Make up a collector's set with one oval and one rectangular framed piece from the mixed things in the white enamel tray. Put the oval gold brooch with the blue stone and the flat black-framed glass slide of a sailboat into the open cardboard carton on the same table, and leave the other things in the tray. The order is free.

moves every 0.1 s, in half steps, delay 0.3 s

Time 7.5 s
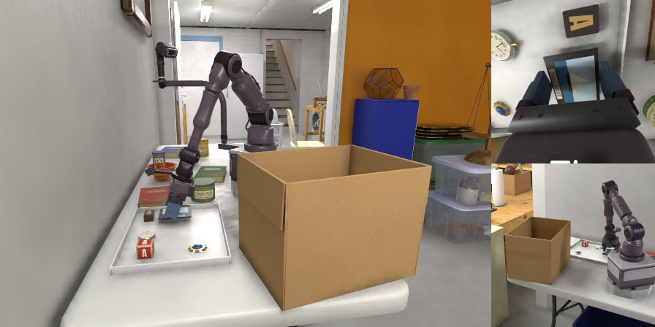C514 R441596480465593493482500598081e487484495

hold
hold
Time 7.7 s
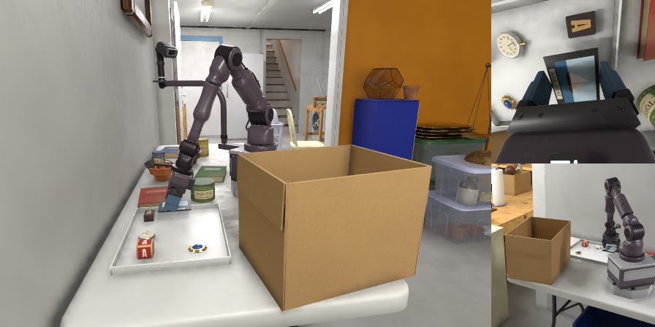C514 R441591480465593493482500598081e488479499

hold
R505476497
R511450494e522464526
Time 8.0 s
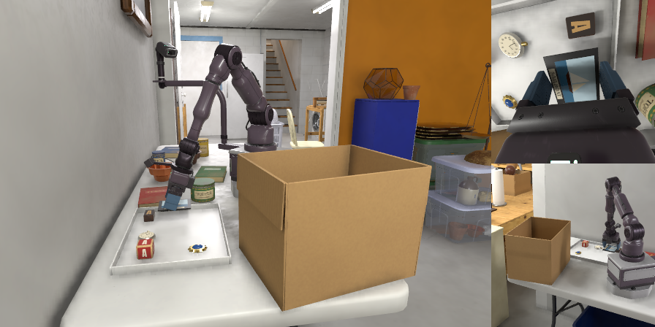C514 R441591480465594493482500598081e488479500

R524430486500500502500e540452532
R538418477499498504500
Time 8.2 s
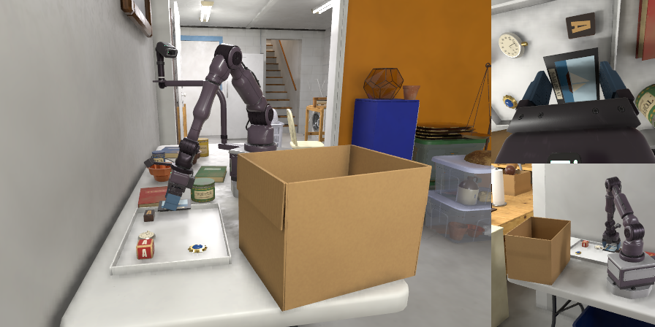C514 R441590480465594493482500598081e488479500

R547416471501498504500
R556420466502498502500
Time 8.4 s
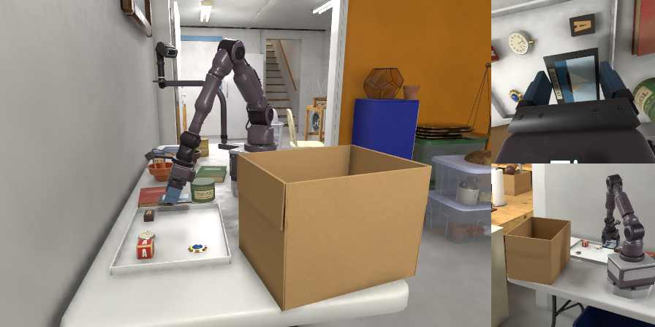C514 R442585480465593493482500598081e490475503

R558422462500496502500
R561426459499496504500
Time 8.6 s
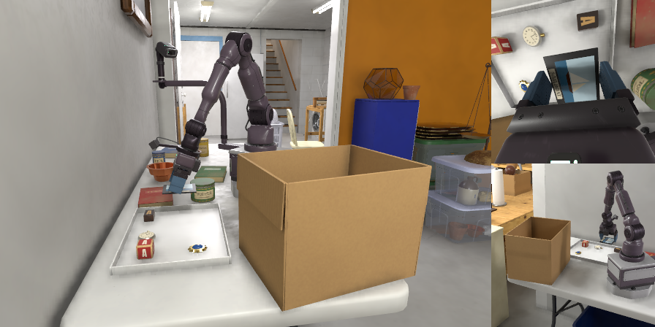C514 R446576477464593493481500598081e496469507

R563428457500496502500
R565428457500494500500
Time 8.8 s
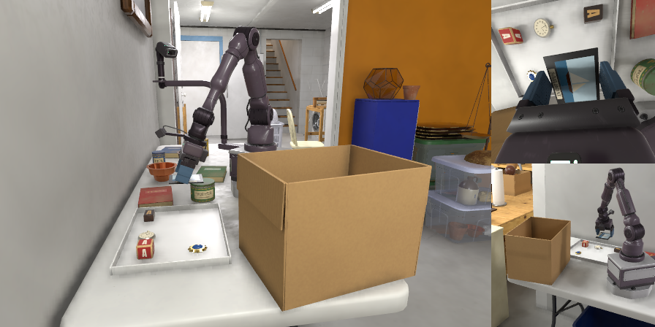C514 R454565472462592493480499598081e502464512

R564430453500494500500
R564434451502494500500
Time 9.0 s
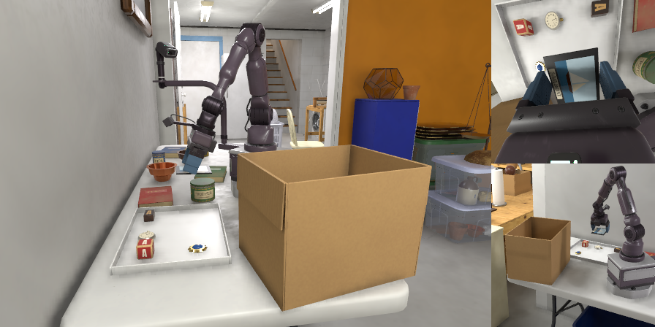C514 R461557467461592492478499598081e507460517

R566436451502492498500
R569440448500490498500
